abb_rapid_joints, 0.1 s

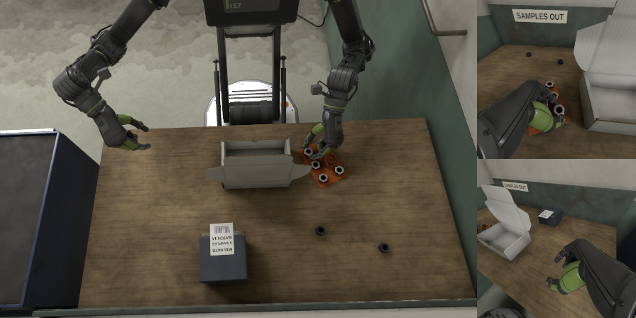R joints 23 48 6 100 83 -86 16, 469 -312 971, -13 58 -80, 98 18 -2, 22, tips 15 21 125, 15 72 125, 6 43 74, -10 40 66, -22 39 60. L joints 11 28 -15 123 23 -74 65, 487 159 874, 23 -55 -80, -92 -38 0, 11, tips 16 -29 124, 15 -63 125, 7 -45 62, -10 -43 56, -22 -42 51. Torso joints 396. Base. Camera 888 -31 1774, -39 -3 -92, 2 100 -4
T_ROB_R: MoveAbsJ [23.3,48.3,5.9,99.7,83.3,-85.9,15.8], vmax, fine, tool0;
T_ROB_R: g_MoveTo 22.2;
T_ROB_R: Set_thumb [15.2,20.8,124.6];
T_ROB_R: Set_index [15.0,72.4,125.4];
T_ROB_R: Set_middle [6.4,43.4,74.1];
T_ROB_R: Set_ring [-9.9,40.2,65.9];
T_ROB_R: Set_little [-21.6,38.9,59.6];
T_ROB_L: MoveAbsJ [11.4,27.5,-14.7,122.8,22.9,-73.5,64.8], vmax, fine, tool0;
T_ROB_L: g_MoveTo 10.6;
T_ROB_L: Set_thumb [15.6,-28.6,124.3];
T_ROB_L: Set_index [15.2,-63.0,125.0];
T_ROB_L: Set_middle [6.8,-45.5,62.2];
T_ROB_L: Set_ring [-10.1,-43.1,55.8];
T_ROB_L: Set_little [-22.1,-41.8,51.0];
Set_torso [395.8];
Set_base [0.0,0.0,0.0];

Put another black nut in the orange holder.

T_ROB_R: Set_thumb [15.2,20.3,124.4];
T_ROB_R: Set_index [15.2,72.4,125.0];
T_ROB_R: Set_middle [6.6,43.5,74.7];
T_ROB_R: Set_ring [-9.9,40.3,66.2];
T_ROB_R: Set_little [-21.2,39.0,59.9];
T_ROB_L: MoveAbsJ [11.4,27.6,-14.8,122.8,22.9,-73.5,64.9], vmax, fine, tool0;
T_ROB_L: g_MoveTo 0.0;
T_ROB_L: Set_thumb [16.1,-35.6,122.8];
T_ROB_L: Set_index [16.2,-56.0,123.5];
T_ROB_L: Set_ring [-10.2,-43.3,55.4];
T_ROB_L: Set_little [-21.3,-41.4,51.6];
